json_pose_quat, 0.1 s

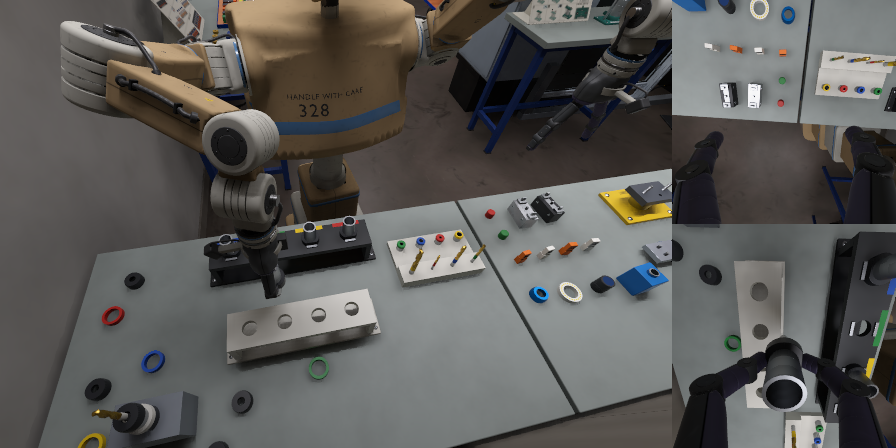R 441 -245 206, 1 0 -100, -99 13 -1, 31, tips 0 -24 145, 0 23 146. L 368 421 334, 0 0 -100, 0 -100 0, 126, tips 0 75 146, 0 -74 147. Base. Camera 723 -219 738, -56 20 -81, 31 95 2
{"right": {"position": [0.441, -0.245, 0.206], "rotation": [0.004, -0.660, 0.751, -0.002], "gripper": 0.031, "thumb": [0.000, -0.024, 0.145], "index": [0.000, 0.023, 0.146]}, "left": {"position": [0.368, 0.421, 0.334], "rotation": [0.001, 1.000, 0.000, -0.001], "gripper": 0.126, "thumb": [0.000, 0.075, 0.146], "index": [0.000, -0.074, 0.147]}, "base": [0.000, 0.000, 0.000]}

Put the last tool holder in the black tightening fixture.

{"right": {"position": [0.393, -0.243, 0.214], "rotation": [0.000, -0.660, 0.751, 0.002], "gripper": 0.016, "thumb": [0.000, 0.002, 0.134], "index": [0.000, -0.015, 0.126]}, "left": {"position": [0.367, 0.421, 0.334]}}
